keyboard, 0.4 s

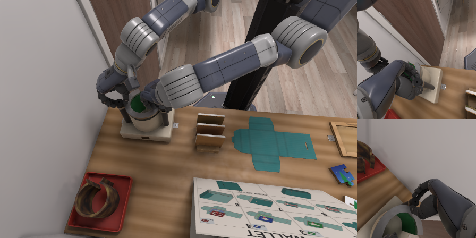R -203 472 339, 0 100 0, -99 0 -13, 21, tips 15 28 124, 24 64 125, 6 65 125, -9 41 58, -21 40 53. L -56 472 323, 0 100 0, 61 0 -79, 22, tips 15 -30 124, 22 -67 126, 4 -66 125, -12 -61 121, -28 -63 109. Base. Camera 640, -2 86 50, 100 2 0

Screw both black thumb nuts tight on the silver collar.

R> r1 e5 x14 thumb 0 -4 1 index 0 2 0 middle -1 2 0 ring -1 1 3 little -1 0 3 L> e5 x15 thumb 1 -2 0 index 1 2 -1
